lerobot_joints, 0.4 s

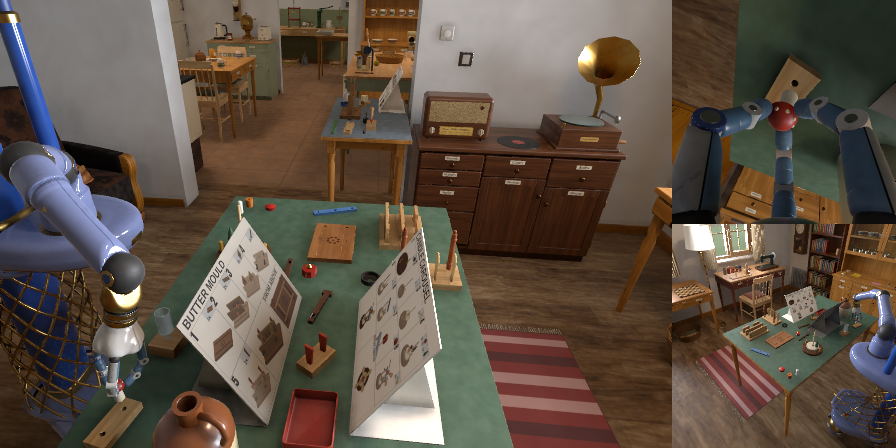R joints 60 64 31 66 -49 63 -8, 446 -463 94, -17 -21 -96, 97 -20 -13, 25, tips 0 -22 146, 17 10 146, -18 10 146. Torso joints 575. Base. Camera 939 -1002 801, -8 87 -49, 99 10 1
{"j1.pos": 59.5, "j2.pos": 63.5, "j3.pos": 30.7, "j4.pos": 65.7, "j5.pos": -49.4, "j6.pos": 63.5, "j7.pos": -7.6, "grip.pos": 18, "thumb_x.pos": 0.0, "thumb_y.pos": -21.7, "thumb_z.pos": 146.2, "index_x.pos": 17.1, "index_y.pos": 9.7, "index_z.pos": 146.3, "middle_x.pos": -17.8, "middle_y.pos": 10.0, "middle_z.pos": 146.4, "t1.pos": 574.9, "forward.pos": 0.0, "left.pos": 0.0, "turn_left.pos": 0.0}

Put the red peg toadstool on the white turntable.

{"j1.pos": 61.2, "j2.pos": 54.6, "j3.pos": 35.7, "j4.pos": 63.9, "j5.pos": -46.3, "j6.pos": 74.2, "j7.pos": -11.8, "grip.pos": 7, "thumb_x.pos": 0.0, "thumb_y.pos": -13.4, "thumb_z.pos": 143.0, "index_x.pos": 6.9, "index_y.pos": 3.9, "index_z.pos": 141.2, "middle_x.pos": -7.7, "middle_y.pos": 4.2, "middle_z.pos": 141.4, "t1.pos": 574.9, "forward.pos": 0.0, "left.pos": 0.0, "turn_left.pos": 0.0}
